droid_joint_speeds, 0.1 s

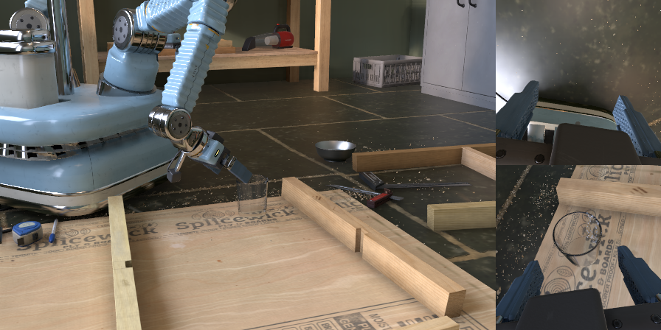R joints 113 49 -22 110 -101 -79 1, -66 -547 138, 72 -26 -65, -34 -94 0, 94. L joints -46 41 -22 107 -5 43 33, 451 -9 305, 0 0 -100, 0 -100 0, 94. Torso joints 15. Camera -1192 -1176 523, 85 44 -28, 46 -89 -1

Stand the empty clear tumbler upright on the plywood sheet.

[0.00, -0.01, -0.01, 0.00, -0.01, -0.01, 0.00, 0.01, 0.00, 0.00, 0.00, 0.00, 0.00, 0.00, 0.00, 0.00, 0.000]
